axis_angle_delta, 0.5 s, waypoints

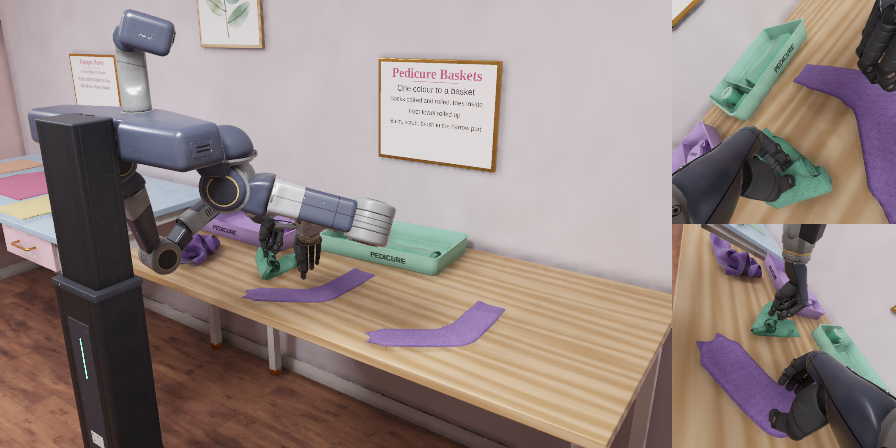R 427 -100 87, 0 1 -100, 71 70 1, 35, tips 15 22 124, 21 72 125, 4 71 125, -12 71 121, -28 74 109. L 503 99 70, -17 3 -98, -90 40 17, 3, tips 15 -36 125, 23 -54 126, 4 -54 126, -12 -46 121, -28 -49 109. Base. Camera -740 -1130 751, 75 58 -32, 61 -79 -2

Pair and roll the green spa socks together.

right position: 0.0 0.0 0.0; gripper: 3.5; thumb: 0.0 0.0 0.0; index: 0.1 0.1 0.0; middle: 0.0 0.1 0.0; little: 0.0 0.0 0.0
left position: 1.2 -0.4 -0.2; rotation: 0.25 0.68 0.69 7.5; gripper: 0.0; thumb: 0.3 -2.7 -1.2; index: -0.3 1.6 -0.7; middle: 0.0 0.8 -0.4; ring: 0.0 0.1 -0.1; little: 0.1 -0.1 0.0
base: 0.0 0.0 0.0
